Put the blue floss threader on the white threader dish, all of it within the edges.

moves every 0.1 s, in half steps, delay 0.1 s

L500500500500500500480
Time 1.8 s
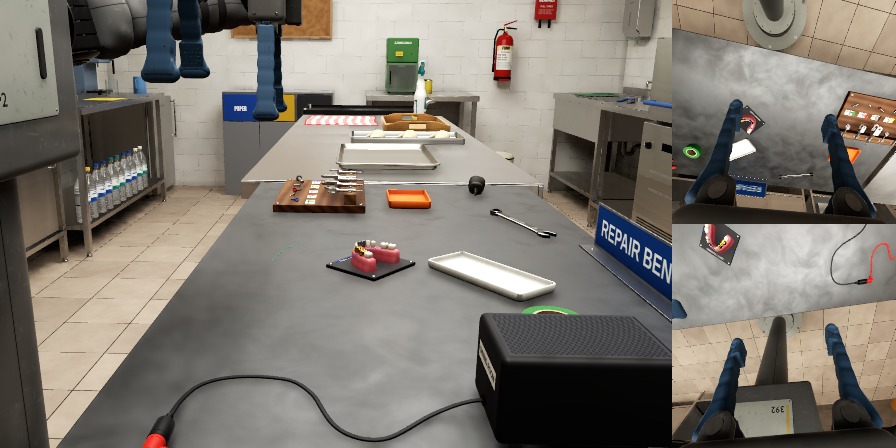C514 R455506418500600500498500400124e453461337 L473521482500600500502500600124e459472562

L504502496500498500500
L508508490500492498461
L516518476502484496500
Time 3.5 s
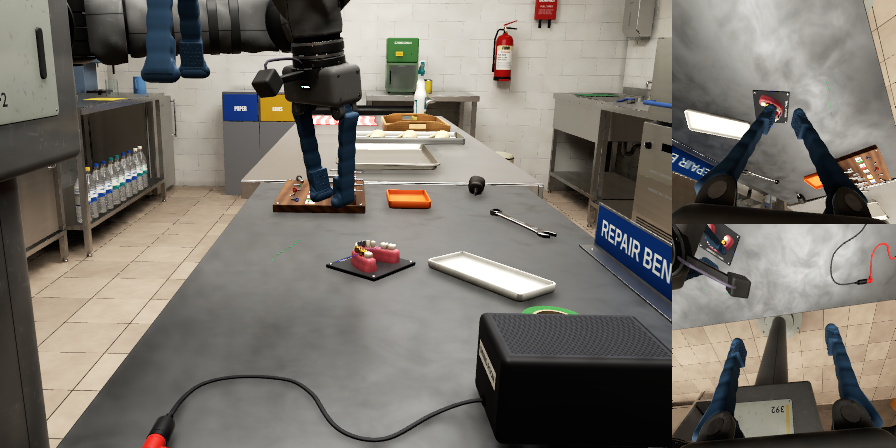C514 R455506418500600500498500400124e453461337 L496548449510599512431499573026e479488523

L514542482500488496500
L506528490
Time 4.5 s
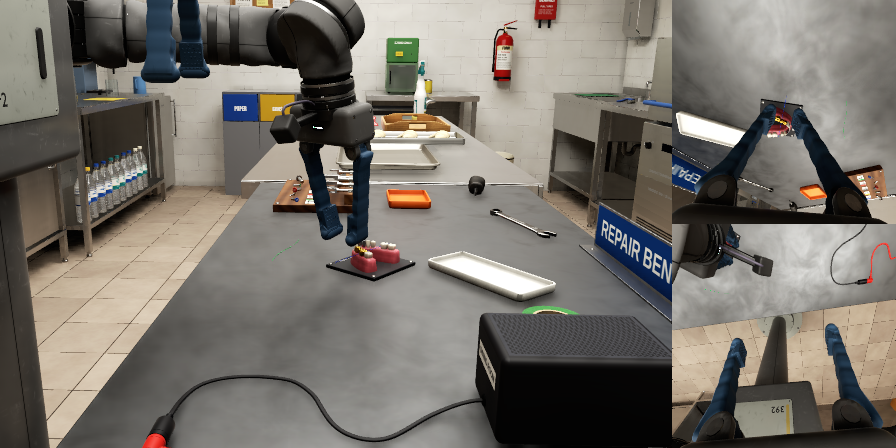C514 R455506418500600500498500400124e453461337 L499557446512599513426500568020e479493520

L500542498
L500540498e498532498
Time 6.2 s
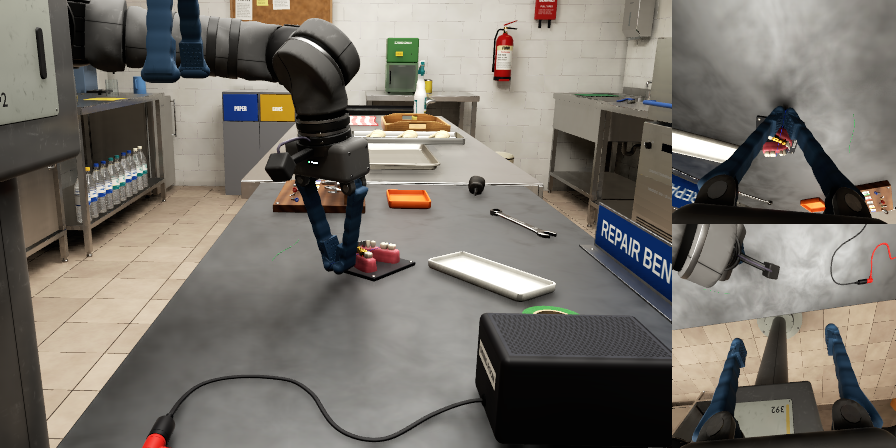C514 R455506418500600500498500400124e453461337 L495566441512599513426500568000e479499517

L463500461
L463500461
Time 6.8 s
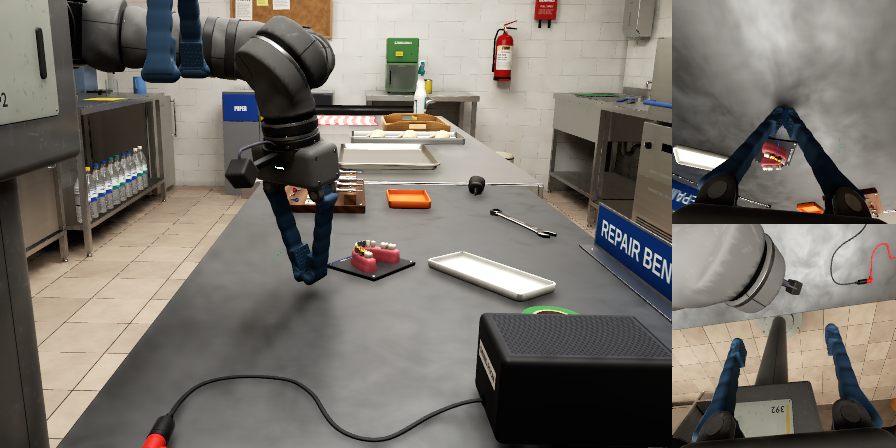C514 R455506418500600500498500400124e453461337 L487566432511598513426500568000e480499507

L471478467
L482464478
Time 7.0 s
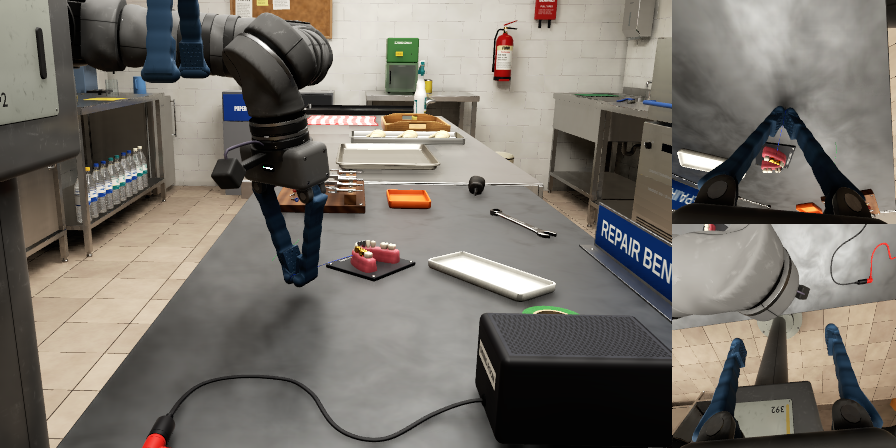C514 R455506418500600500498500400124e453461337 L484564429512598513426500568000e480497504

L500452490
L524452502
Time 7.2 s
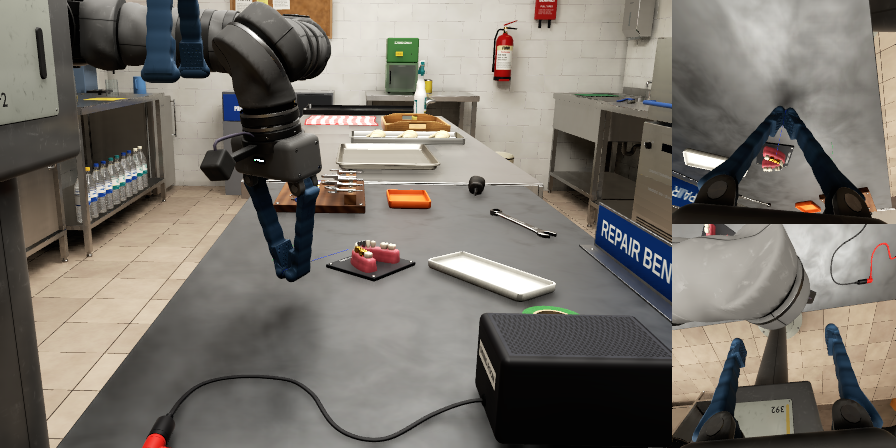C514 R455506418500600500498500400124e453461337 L483561428512598513426500568000e480494503

L538460509
L540472509
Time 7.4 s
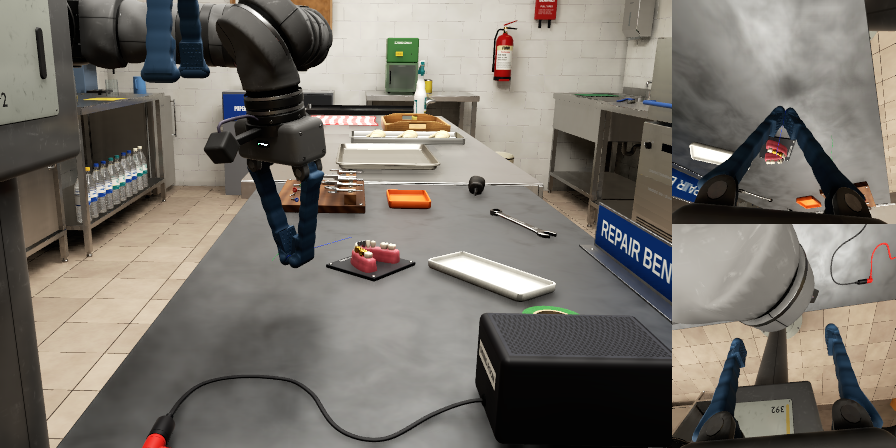C514 R455506418500600500498500400124e453461337 L486557429512598513426500568000e480491504

L530482507
L518490504
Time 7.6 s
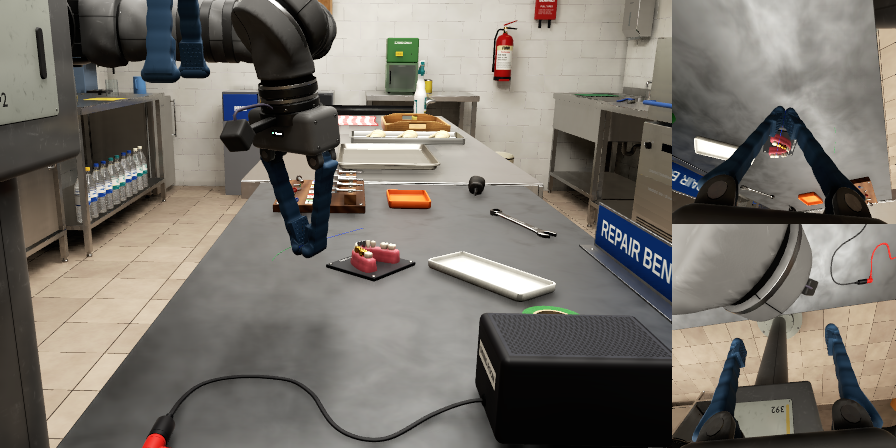C514 R455506418500600500498500400124e453461337 L489555429511599513426500568000e480490505

hold
hold
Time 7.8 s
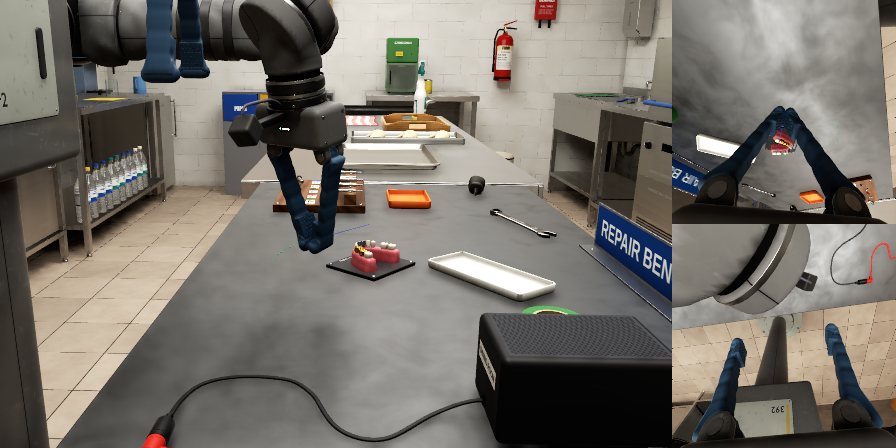C514 R455506418500600500498500400124e453461337 L490555430511599513426500568000e480489505

hold
L512502500498492498500
L526500502498484496500
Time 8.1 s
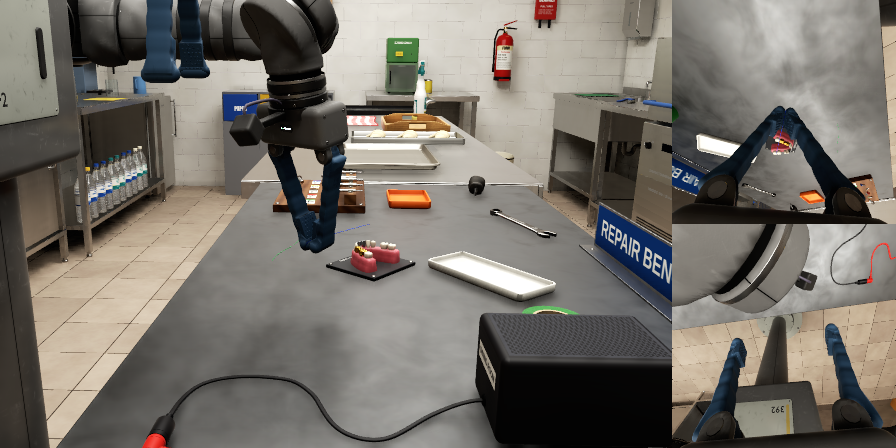C514 R455506418500600500498500400124e453461337 L490555430511599513426500568000e480489505

L546500503494472494500
L560498503492462492500e500516504
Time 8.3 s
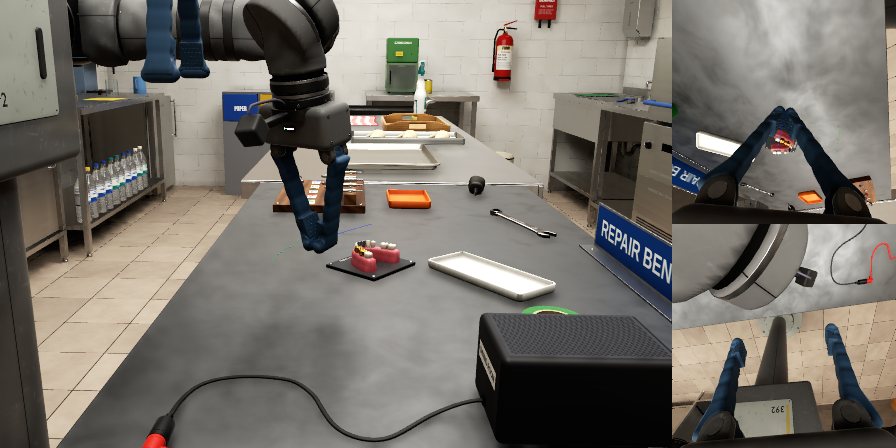C514 R455506418500600500498500400124e453461337 L493555430512598513423501564000e480490505

L570500503492456492500e500520504
L574500505492454490500
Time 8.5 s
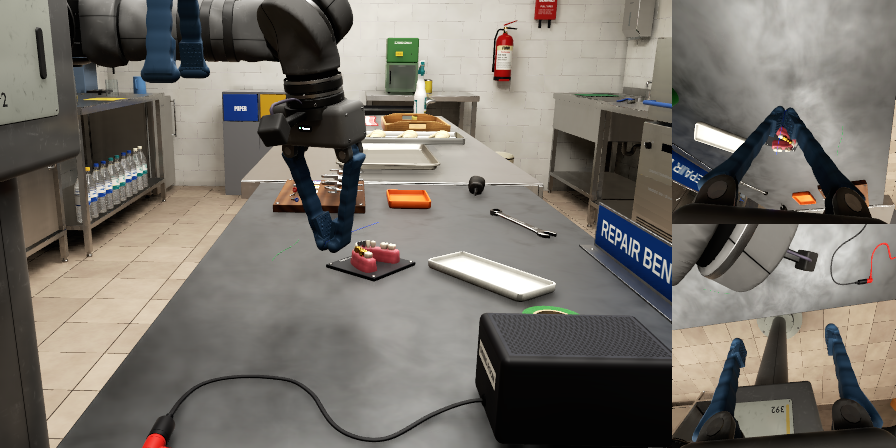C514 R455506418500600500498500400124e453461337 L500555430513599512414505551000e480491505

L576500505492452490500
L576498505490452490500
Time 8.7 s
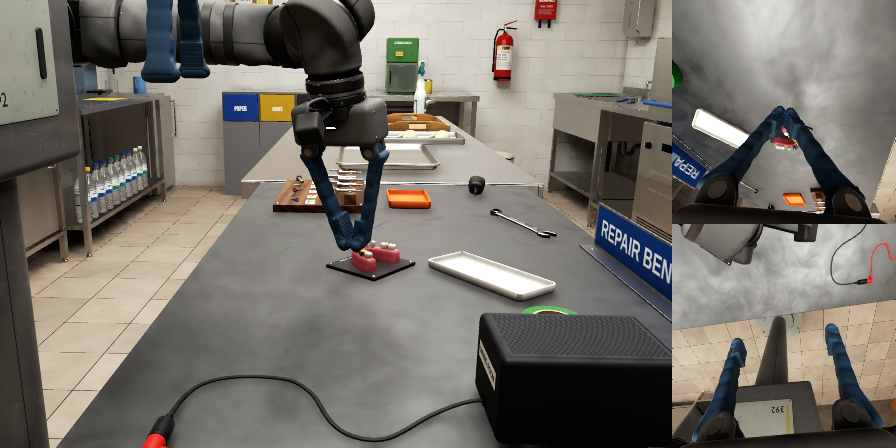C514 R455506418500600500498500400124e453461337 L504555431513598511410507542000e480492505

L576498503490452490500e500494494
L576498503490454490500
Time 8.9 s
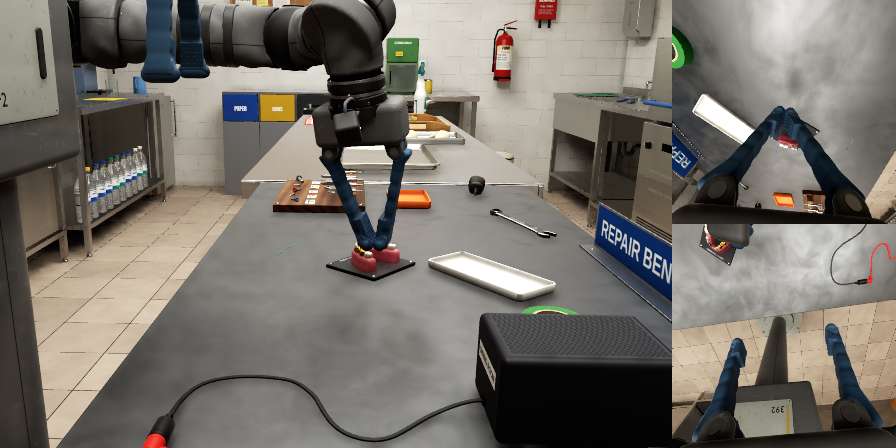C514 R455506418500600500498500400124e453461337 L511555431514598511405511528000e480493505

L576498503492454488500
L576500505492454488500
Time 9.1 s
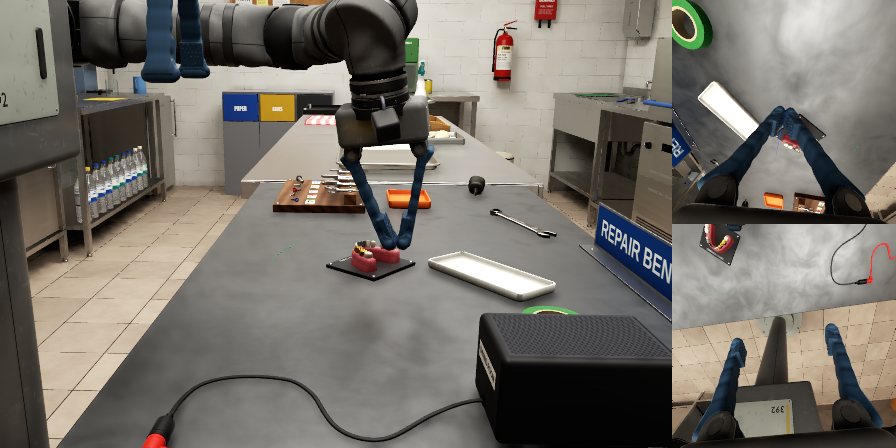C514 R455506418500600500498500400124e453461337 L519554431516598510402515511000e480492503

L576500505490454490500e498494482
L576500505490454490500
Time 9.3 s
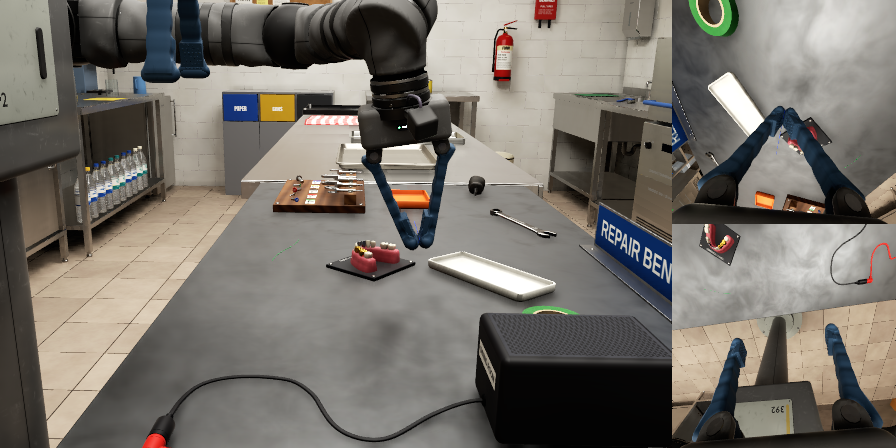C514 R455506418500600500498500400124e453461337 L524554432517598511401517500000e480492502

L576500503490452490500
L574502503492452488500
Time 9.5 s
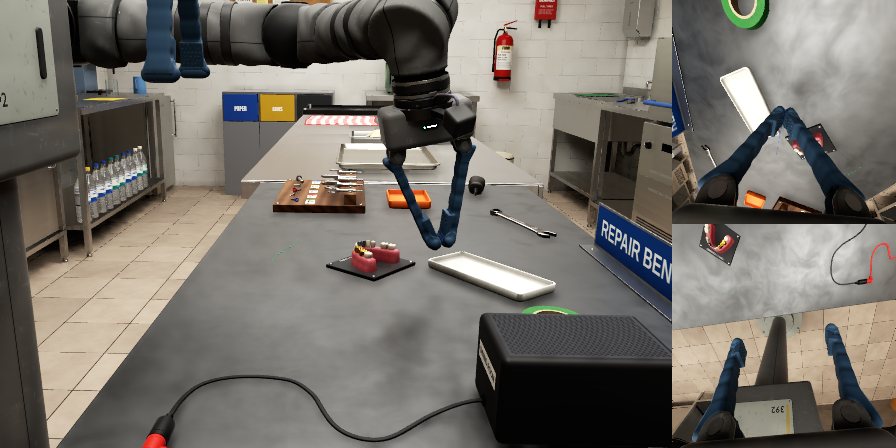C514 R455506418500600500498500400124e453461337 L530554432518598510403519486000e480491499

L574504505492452488500e497500464
L574506505492454488500e495500460
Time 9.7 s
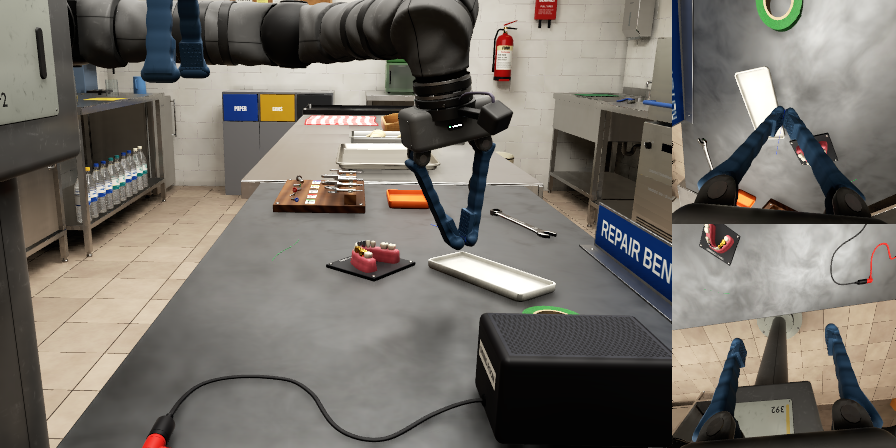C514 R455506418500600500498500400124e453461337 L537555433519598511406521472000e480492496

L574512505490454490500
L568520503490458490500
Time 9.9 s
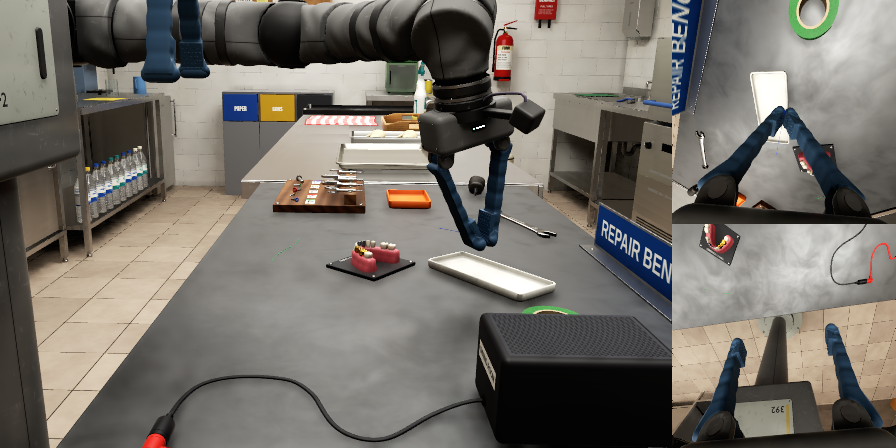C514 R455506418500600500498500400124e453461337 L543555433521597511412523459000e479492492

L552526503492468492500
L532526503496478494500
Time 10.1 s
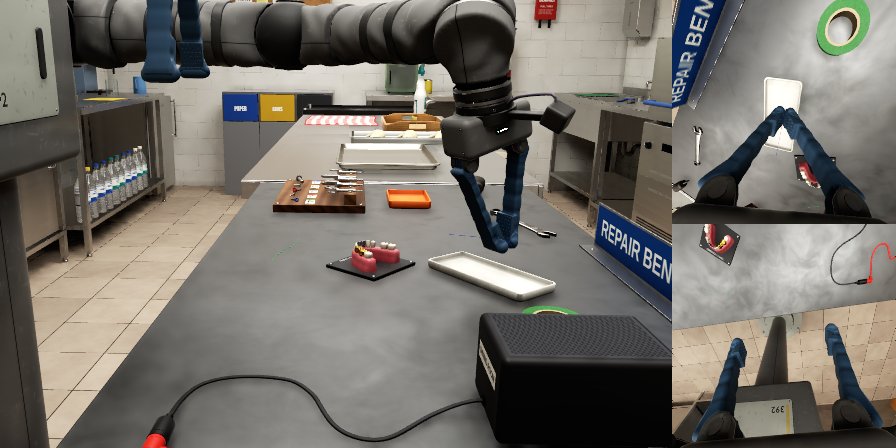C514 R455506418500600500498500400124e453461337 L549557434521597511418524447000e478493487

L518518502498488496500
hold
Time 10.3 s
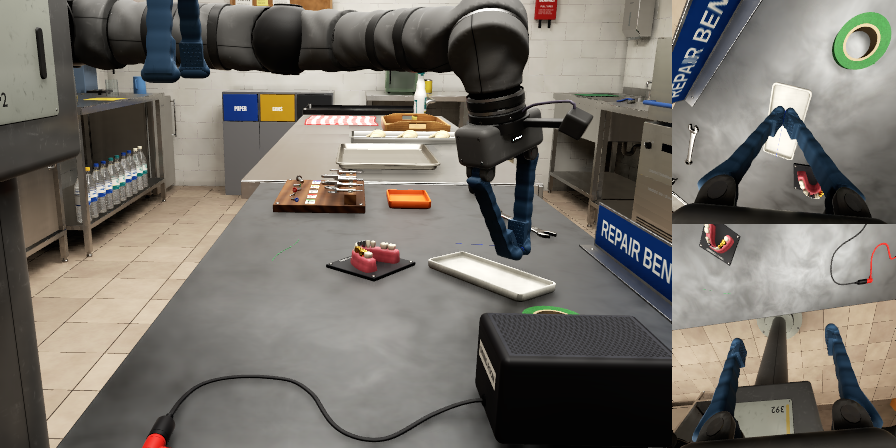C514 R455506418500600500498500400124e453461337 L551559434522597511422524442000e478495486

L504504500
L500502498500500498500
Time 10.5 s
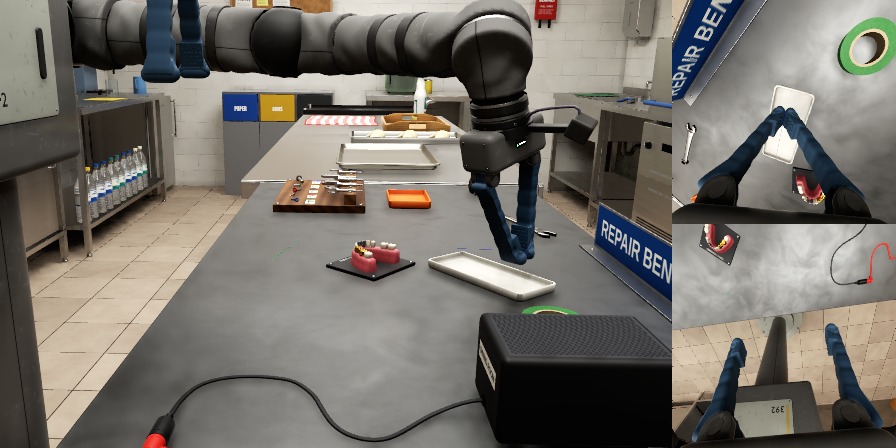C514 R455506418500600500498500400124e453461337 L552560434522597511423525441000e478495485

hold
hold
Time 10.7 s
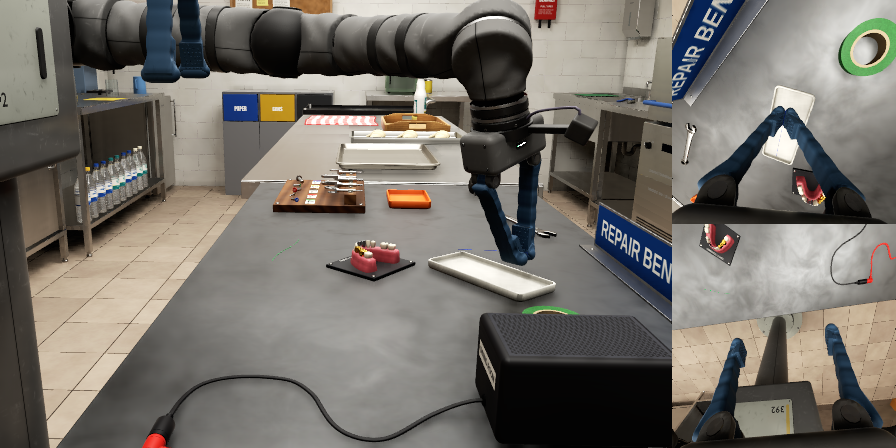C514 R455506418500600500498500400124e453461337 L552560434523597511423525441000e478495485

hold
L500508500502502500500
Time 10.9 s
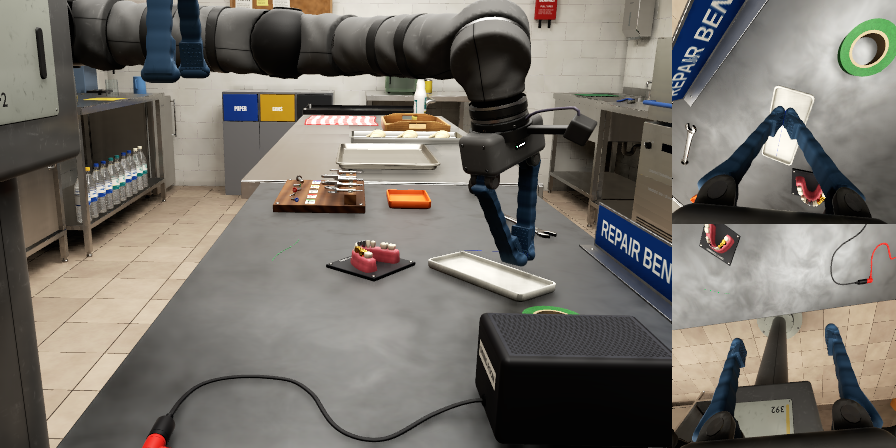C514 R455506418500600500498500400124e453461337 L552560434523597511423525441000e478495486

L498516500504504502500
L498524498
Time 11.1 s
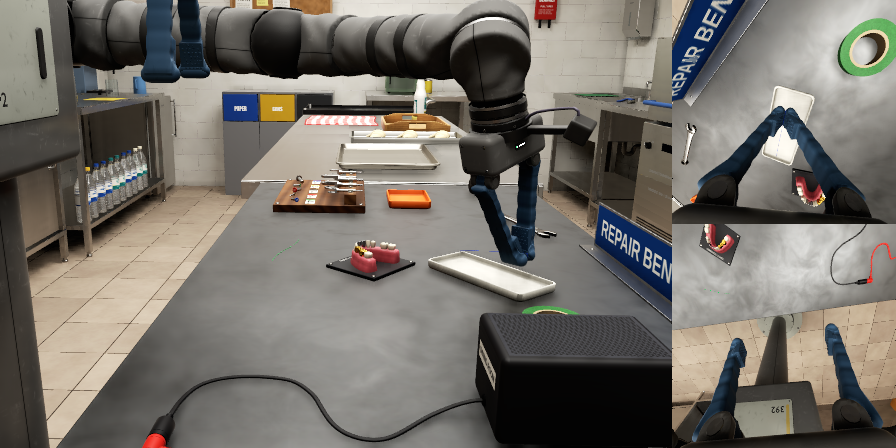C514 R455506418500600500498500400124e453461337 L552561434523597512423525442000e478495485

L498526498502504502500
L498524498502502502500
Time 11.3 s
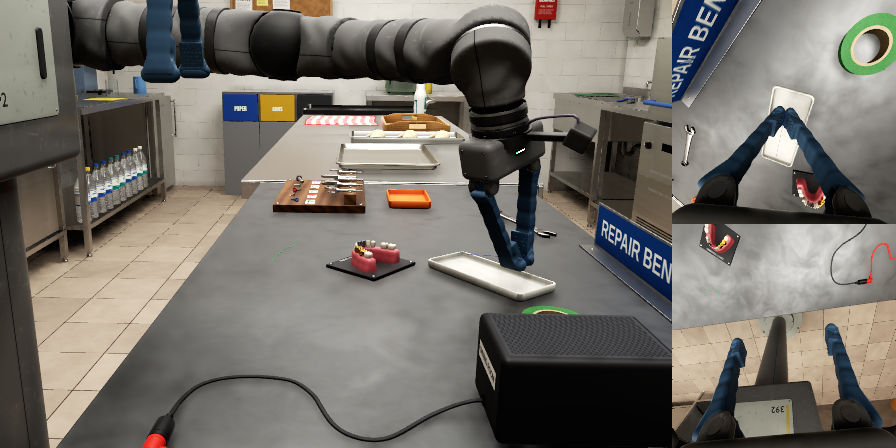C514 R455506418500600500498500400124e453461337 L551563434522597513422525443000e477497484

L498520500
L498514500
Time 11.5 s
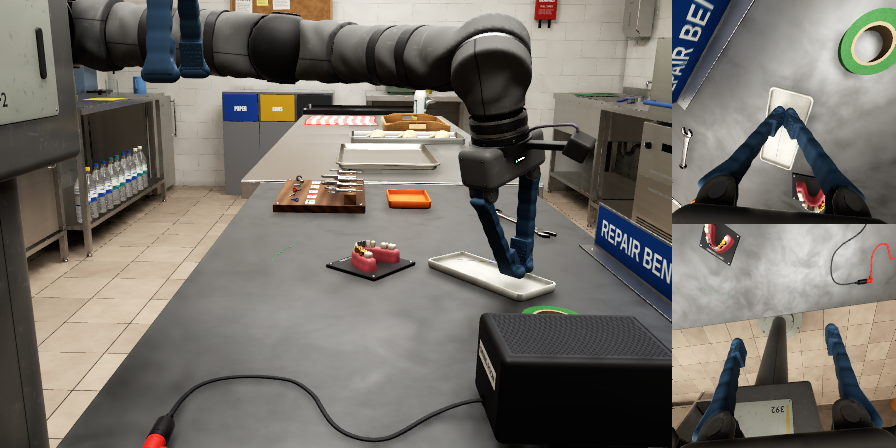C514 R455506418500600500498500400124e453461337 L551565433522597513421525444000e477497483

L500510502500500500510
L500504500500500500509
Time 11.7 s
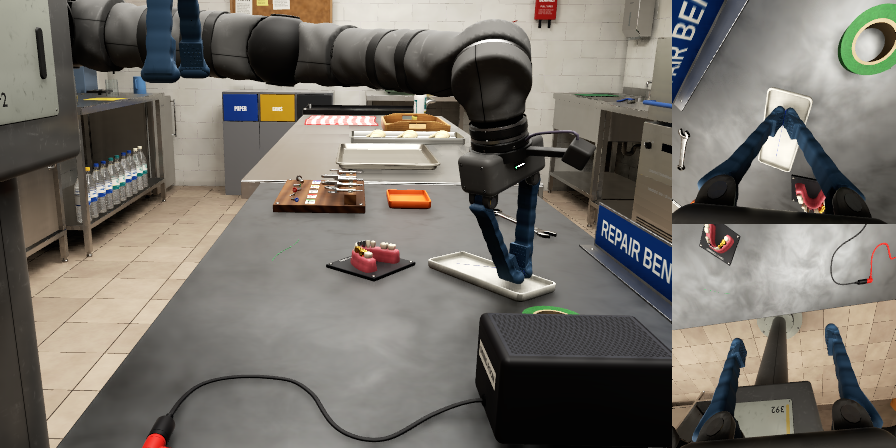C514 R455506418500600500498500400124e453461337 L551566434522597513421525444000e477498483

L500502500
hold
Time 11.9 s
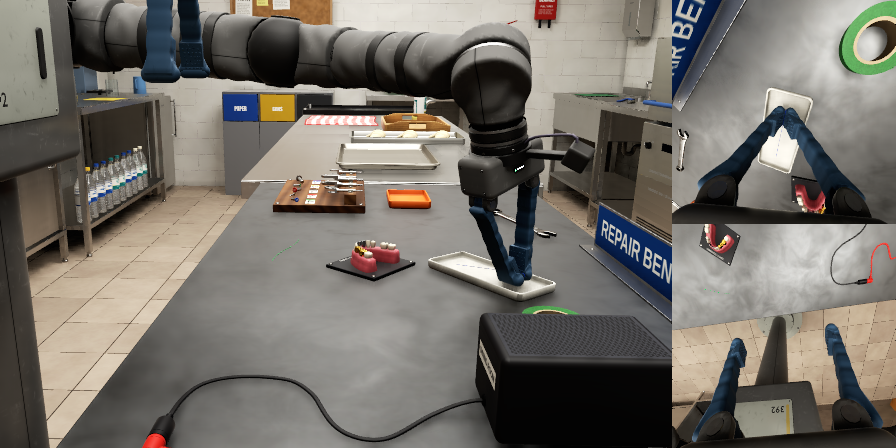C514 R455506418500600500498500400124e453461337 L551566434522597513421525444000e477498483

hold
hold
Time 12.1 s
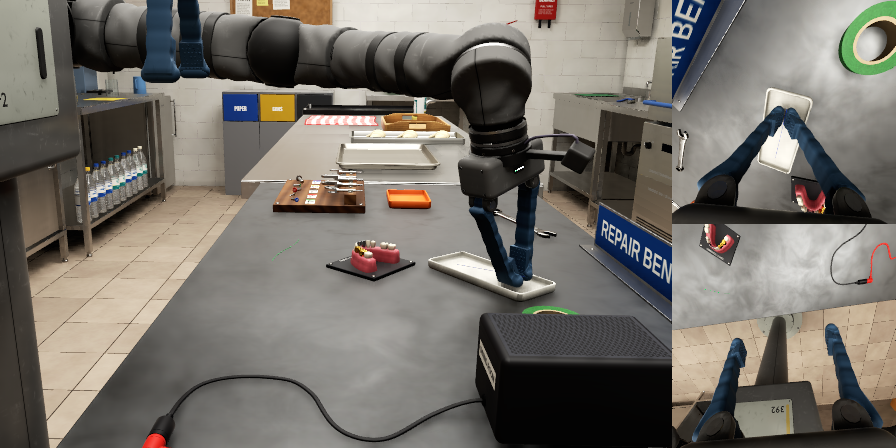C514 R455506418500600500498500400124e453461337 L551566434522597513421525444008e477498483

hold
hold
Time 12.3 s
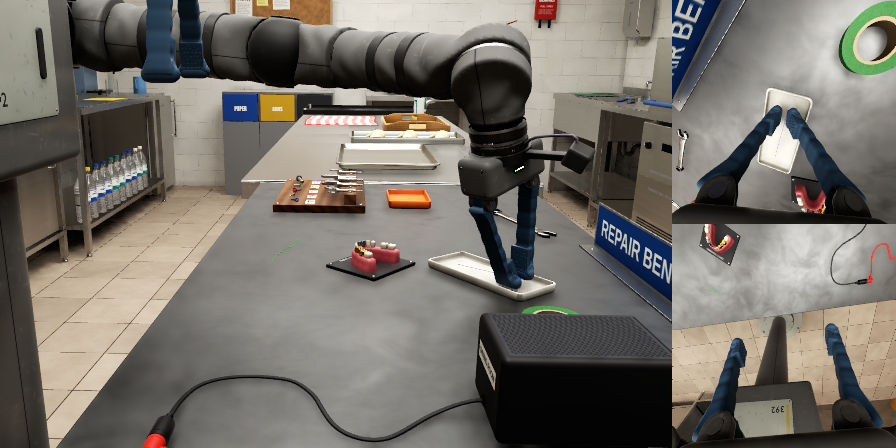C514 R455506418500600500498500400124e453461337 L551566434522597513421525444008e477498483

L500492500
L500480500500500500540
